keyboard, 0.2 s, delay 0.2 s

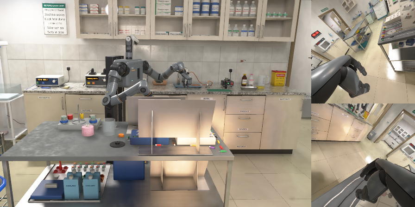R -1 549 2000, 0 100 0, 90 0 43, 36, tips 17 21 123, 26 73 125, 6 73 124, -13 40 66. L 304 434 2477, 1 100 0, -72 1 70, 12, tips 17 -27 123, 25 -66 125, 6 -44 75, -13 -40 67. Base. Camera 656, 0 24 97, 100 -2 0

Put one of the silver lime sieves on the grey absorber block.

R> z32 thumb 0 -12 -2 index 1 10 -2 middle 0 -7 -22
